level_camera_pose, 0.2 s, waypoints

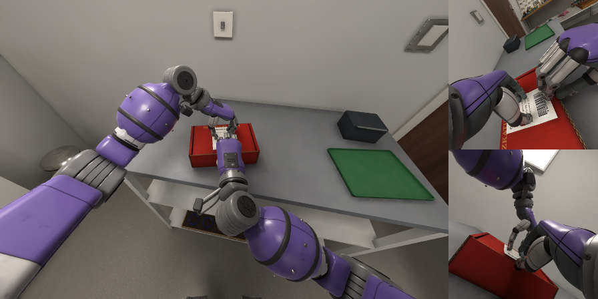R -3 351 319, -5 64 76, -4 -76 64, 14, tips 15 32 124, 21 61 125, 5 61 126, -13 61 122. L -4 358 392, 2 100 0, -97 2 -25, 34, tips 15 -22 124, 21 -71 125, 4 -72 125, -12 -72 122. Base. Head 0 48. Camera 443, 0 74 67, 100 0 0
R499588330495564576496424564014t500500500i500500500m500500500r500500500 L499589348502600500403502475034t500500500i500500500m500500500r500500500 B500500500 E500500

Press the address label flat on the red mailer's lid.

R503584332493566575493425565014t500499501 L499587350503600499403503475031t500496500i500499500m500500501
